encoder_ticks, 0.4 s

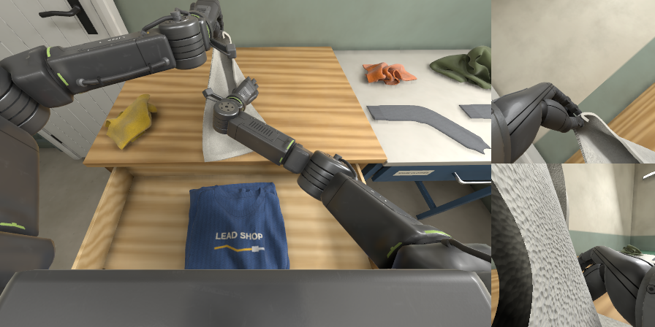R joints 53 -2 -64 65 147 77 -54, 698 16 222, 81 14 -57, 47 -75 47, 37, tips 12 15 104, 18 64 105, 4 64 105, -11 64 102, -23 66 92. L joints 94 35 -90 101 14 -59 83, 675 70 411, 70 -10 -71, -70 10 -71, 2, tips 14 -29 106, 18 -45 106, 3 -44 106, -11 -39 103, -23 -40 92. Torso joints 661. Base. Head 0 57. Camera 124 1 636, 54 0 -84, 0 -100 0
2654,2030,1321,2790,3720,2926,1433,37,12,15,104,18,64,105,4,64,105,-11,64,102,-23,66,92,3116,2447,1026,3198,2206,1382,2993,2,14,-29,106,18,-45,106,3,-44,106,-11,-39,103,-23,-40,92,661,0,0,2048,2048,2700

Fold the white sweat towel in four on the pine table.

2641,2030,1327,2780,3706,2913,1440,37,13,14,104,18,65,105,4,64,105,-11,64,102,-23,66,92,3116,2447,1026,3198,2205,1382,2994,0,14,-45,100,17,-36,103,4,-39,103,-11,-39,103,-23,-40,92,662,0,0,2048,2048,2700
